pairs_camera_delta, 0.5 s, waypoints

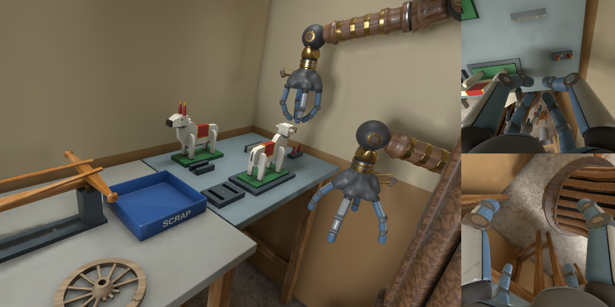R 353 209 859, -11 91 39, -63 24 -74, 195, tips 0 -110 179, 109 0 179, 0 109 179, -109 0 179. L 252 -138 1052, -12 92 38, 11 -37 92, 31, tips 0 25 178, 25 0 178, 0 -25 178, -26 0 178. Base. Camera 1273, 11 -91 -39

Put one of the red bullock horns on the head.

R: position x=+0 y=+0 z=+0 rotation rx=-0.1 ry=+0.0 rz=-0.1 thumb thumb_x=+0 thumb_y=+0 thumb_z=+0 | L: position x=+11 y=+19 z=+40 rotation rx=+1.4 ry=-6.6 rz=-2.8 grip=-15 thumb thumb_x=+0 thumb_y=-8 thumb_z=-2 index index_x=-10 index_y=+0 index_z=-2 middle middle_x=+0 middle_y=+11 middle_z=-2 ring ring_x=+9 ring_y=+0 ring_z=-2 | base forward=+0 left=+0 turn_left=+0.0
